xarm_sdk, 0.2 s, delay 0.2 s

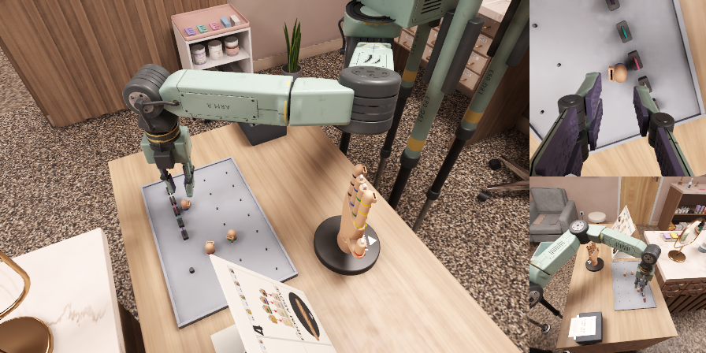R 762 53 87, 0 0 -100, 89 -46 0, 29. Base. Camera 815 594 658, -30 -61 -74, -88 47 -3
arm.set_servo_cartesian([762.0, 53.3, 86.5, 179.7, 0.0, 62.6])
arm.set_gripper_position(208)
base.move(0.0, 0.0, 0.0)

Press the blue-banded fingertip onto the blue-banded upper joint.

arm.set_servo_cartesian([762.5, 54.0, 48.2, 179.7, 0.1, 62.6])
base.move(-0.1, 0.1, 0.0)
